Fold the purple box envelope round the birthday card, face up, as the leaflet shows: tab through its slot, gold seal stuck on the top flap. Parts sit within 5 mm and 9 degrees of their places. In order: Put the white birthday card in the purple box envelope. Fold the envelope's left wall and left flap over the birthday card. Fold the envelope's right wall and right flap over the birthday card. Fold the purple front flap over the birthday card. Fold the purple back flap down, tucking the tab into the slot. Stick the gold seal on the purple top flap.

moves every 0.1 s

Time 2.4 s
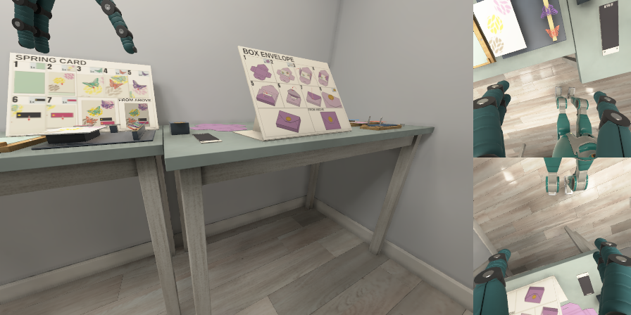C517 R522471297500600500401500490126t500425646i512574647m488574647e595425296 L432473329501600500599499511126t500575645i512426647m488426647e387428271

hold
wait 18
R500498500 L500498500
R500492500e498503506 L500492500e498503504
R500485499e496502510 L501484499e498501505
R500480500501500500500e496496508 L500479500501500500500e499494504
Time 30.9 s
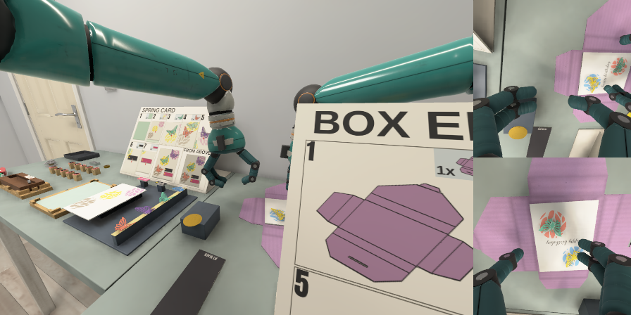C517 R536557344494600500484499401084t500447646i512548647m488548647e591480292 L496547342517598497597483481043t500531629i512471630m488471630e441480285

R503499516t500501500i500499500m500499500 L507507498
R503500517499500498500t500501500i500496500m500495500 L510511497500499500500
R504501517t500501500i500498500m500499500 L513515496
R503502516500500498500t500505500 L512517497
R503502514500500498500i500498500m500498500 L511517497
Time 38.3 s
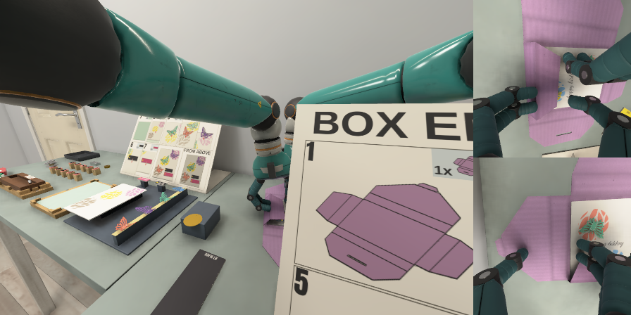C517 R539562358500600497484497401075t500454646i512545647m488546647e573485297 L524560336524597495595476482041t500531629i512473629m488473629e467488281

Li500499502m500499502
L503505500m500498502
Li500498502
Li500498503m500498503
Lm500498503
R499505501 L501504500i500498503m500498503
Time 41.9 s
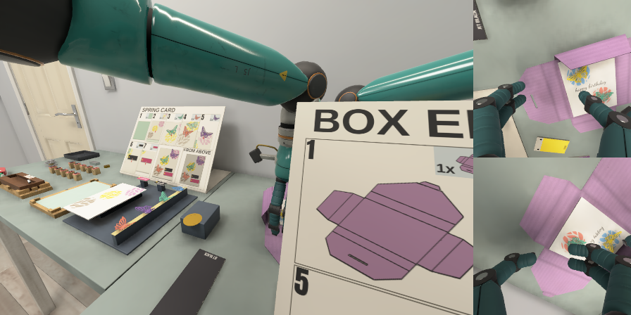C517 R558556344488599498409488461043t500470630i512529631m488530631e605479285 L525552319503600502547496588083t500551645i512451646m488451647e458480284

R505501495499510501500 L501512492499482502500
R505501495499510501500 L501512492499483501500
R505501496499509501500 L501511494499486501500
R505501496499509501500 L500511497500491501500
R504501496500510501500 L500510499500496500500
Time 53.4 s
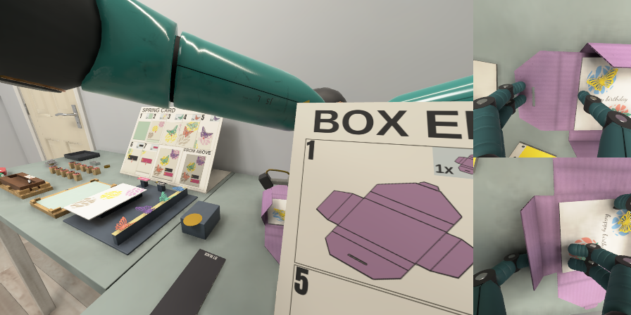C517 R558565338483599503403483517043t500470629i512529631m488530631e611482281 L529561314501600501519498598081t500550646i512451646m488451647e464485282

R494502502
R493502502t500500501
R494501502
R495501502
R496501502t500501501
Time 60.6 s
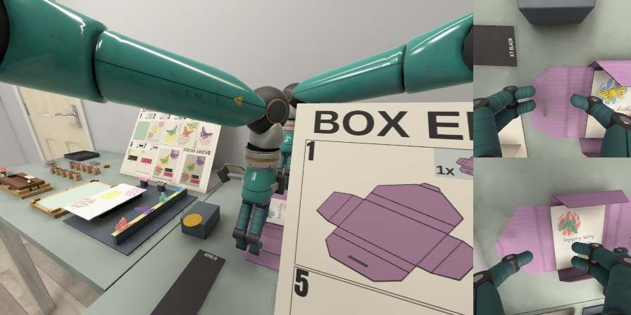C517 R533553353496599488462488408055t500463636i512536636m488535636e573481297 L508560314499600497539503592048t500535632i512469632m488469632e444483285

R500500500t500500499 L500500500t500495498i500502500m500502500
R499501498499500500500 L500501498500499500500t500498499i500501500m500501500
R495505491496498502500 L500503492499497501500t500497500i500504498m500504498
R491509485494496503500 L500506486497496501500t500499499i500501499m500501499
R491509485494497503500 L500506487497496501500t500501500i500499500m500499500
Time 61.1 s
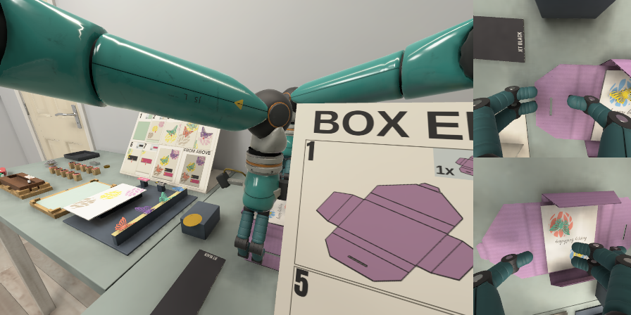C517 R531556349493598482466481408055t500464635i512536635m488535635e573482297 L508561310498600495535506593040t500529629i512472630m488472630e444483285

R493508488495498502500 L500506491t500501500
R496509493496498501500 L500507495499499500500
R498510497 L500508498
R499510499 L500506499
R500510500 L500504500
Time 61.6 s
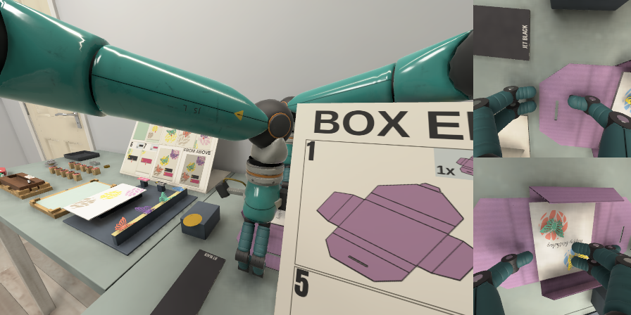C517 R529560346492597477468476408055t500464634i512536635m488535635e571486297 L508565308498600493533507594043t500530630i512470630m488470631e444486284

R500508500 L500502500
R500506499
R499503498 L500501500
R499502497
R499501495
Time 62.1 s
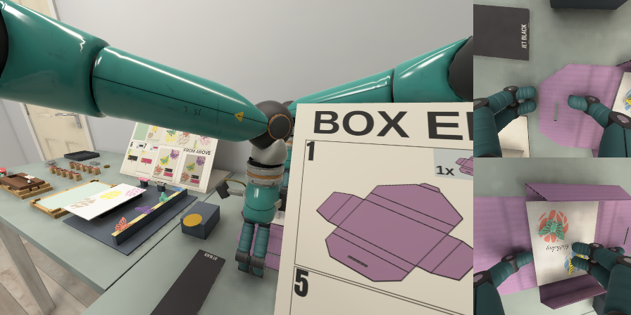C517 R529563345492597477468476408055t500464634i512536635m488535635e571487296 L508565308498600494534507594042t500530629i512470630m488470631e444486284

R498501494
R498500495 Lt500501501
R498499497
R499496499
R501493502t500498504i500506508m500506508
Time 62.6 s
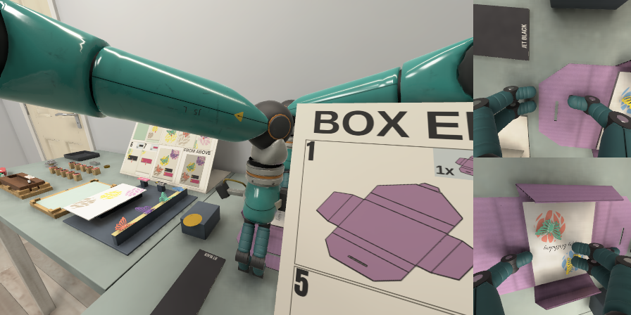C517 R528562343492597477468476408055t500463635i512536635m488535635e573487296 L508565308498600494534507594043t500530629i512470630m488470631e444486284

R502490505t500488511i500513511m500514512
R503491507502500500500t500483510i500512509m500513509
R506494511504500499500i500510504m500510504
R508497516506500497500i500506501m500505501 Lt500502501
R508498517507500497500
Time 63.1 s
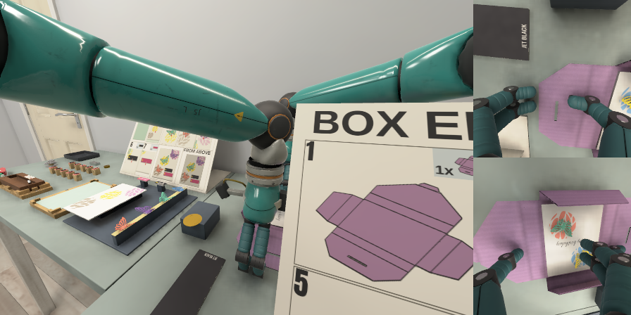C517 R531558349495599484467483407089t500446646i512552646m488552646e573485297 L508565308498600494533507594043t500530629i512470630m488470631e444486284

R508498517507500498500
R509498517507500497500
R508498517507500497500 L500501500
R507498516507500498500
R506498513506500498500e500494501
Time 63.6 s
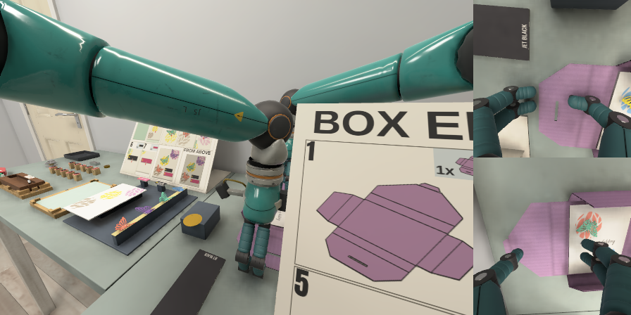C517 R535557359499600497467497406090t500446645i512553646m488552646e572483297 L508565308498600494534507594043t500531629i512470630m488470631e444486284

R504499508
hold
R501501500
R501500500501500500500
hold
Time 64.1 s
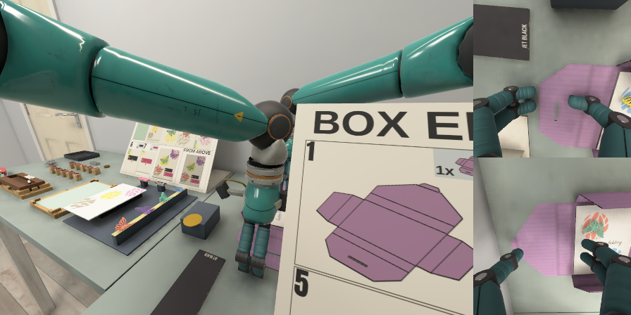C517 R536557360500600499467499406090t500446645i512553646m488552646e572482297 L508565308498600494534507594043t500531629i512470630m488470631e444486284

hold
R499506500 L500498500
R499511500 L500495500501500500500
R500511501 L500494499505500498500
R501508501 L499496498509500497500t500499499
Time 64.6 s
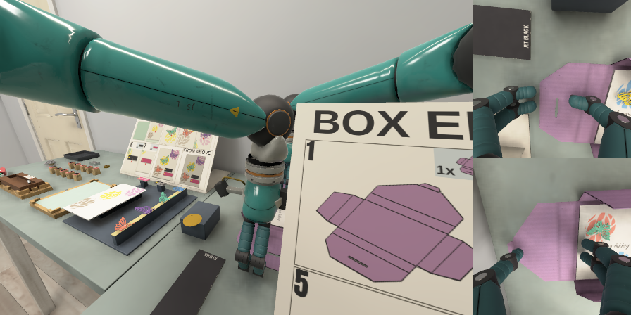C517 R536560360500600499467499406090t500446645i512553646m488552646e571484297 L508563308499600497534503594044t500532630i512470630m488470631e442485285

R500507500 L498499496512499496500
R499506500 L499500496513499495500
L499501497510500496500
R500504499 L499504498505500497500
Ri500500501 L500505499
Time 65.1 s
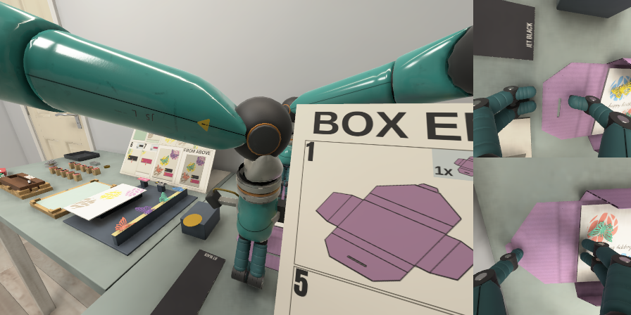C517 R536562360499600499467499406090t500446645i512553646m488552646e570485297 L508564307506598516532483593043t500531629i512470630m488470631e435484284

Ri500500501m500501501 L500505501
hold
Ri500500501 L500502500
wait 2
R500505500 L500495501t500505504i500490509m500490509
R500506500 L500488501t500509512i500485517m500485517
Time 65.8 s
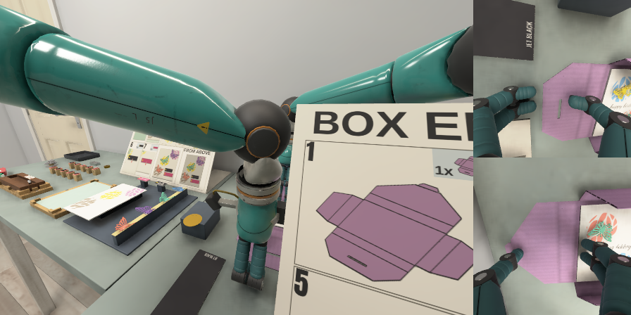C517 R536562360499600498467498406089t500446645i512553647m488552647e570485297 L508564307506599516532483593046t500532630i512469632m488469632e435484284

L498486503499498501500t500514515i500488514
Rm500502500 L495490505496495501500i500492509m500492509
L492494510493492501500i500491505m500490505
R500506500 L491495514491489501500i500497501m500495502
L490496514489488502500i500500499m500500499
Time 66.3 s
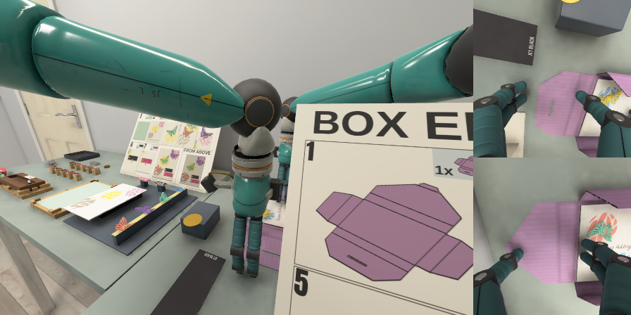C517 R536562360499600498467498406090t500446645i512553647m488553647e570485297 L505558310503600507521493598078t500546646i512452648m488451649e435481285

L490496514489488502500t500501499i500503498m500503498
Ri500501500m500502499 L489496514490488501500t500501500
L489496514490488501500m500501499
L489496515489488502500
L491497515490489502500
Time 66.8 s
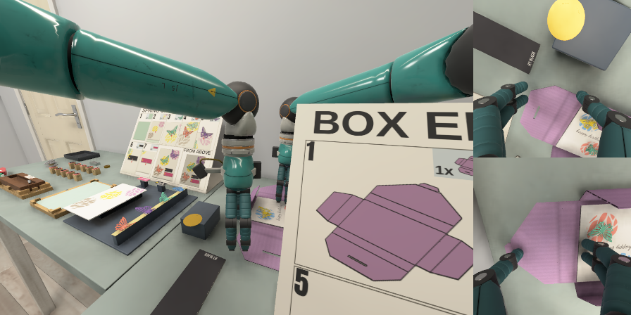C517 R536562360499600498467498406091t500446645i512553646m488554646e570485297 L498557317501599486498514599075t500547645i512455646m488455646e438483285

Ri500501501m500499500 L497499515493493501500
L503502517497496500500
L507504519
L509505519
L509504515
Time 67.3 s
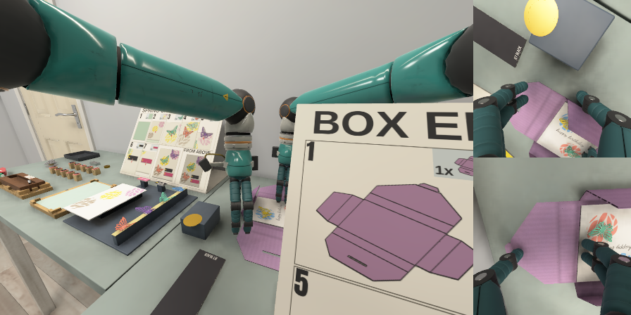C517 R536562360499600498467498406090t500446645i512553646m488554646e570485297 L500558326502598479490521597075t500547645i512455646m488455646e450484284

L508502509
L508499504
L509497499
L509496497
Ri500500502 L509496497
